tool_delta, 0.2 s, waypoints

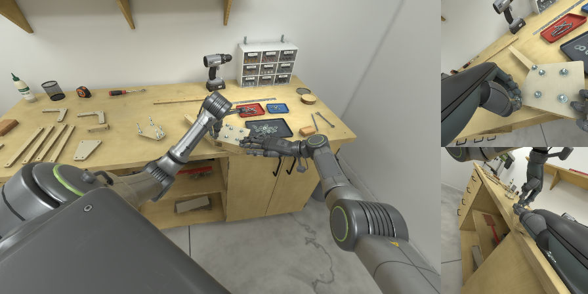R 175 634 565, -33 92 20, -80 -39 46, 27, tips 66 123 89, 30 164 123, 5 172 131, -20 166 123, -47 145 104. L -28 564 661, 0 100 0, 31 0 -95, 11, tips 18 -41 148, 28 -70 149, 8 -70 149, -12 -48 78, -25 -46 71. Camera 1545, 0 70 72, 100 0 0

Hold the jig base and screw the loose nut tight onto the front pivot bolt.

R500497503502501501485t500500500i500501499m501489509r500500500l501499500 L501500500500500500492t500496500i500504500m499503500r500500500l500500500
